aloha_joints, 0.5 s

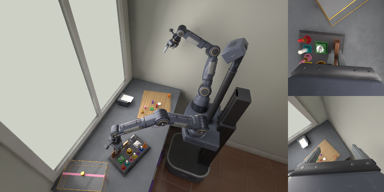R joints 2 6 22 62 -41 94 34, 463 -321 512, 41 -23 -88, -49 -87 0, 105. L joints 21 56 -17 43 -11 65 42, 595 543 81, 6 16 -98, 93 -36 0, 10. Torso joints 501. Base. Camera 211 963 1169, 26 -67 -70, -93 -36 0
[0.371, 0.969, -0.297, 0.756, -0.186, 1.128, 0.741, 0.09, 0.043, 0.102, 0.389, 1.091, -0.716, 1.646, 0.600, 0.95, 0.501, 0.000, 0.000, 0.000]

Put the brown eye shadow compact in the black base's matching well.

[0.374, 0.997, -0.301, 0.780, -0.190, 1.074, 0.745, 0.00, 0.043, 0.101, 0.389, 1.091, -0.716, 1.646, 0.600, 0.95, 0.501, 0.000, 0.000, 0.000]
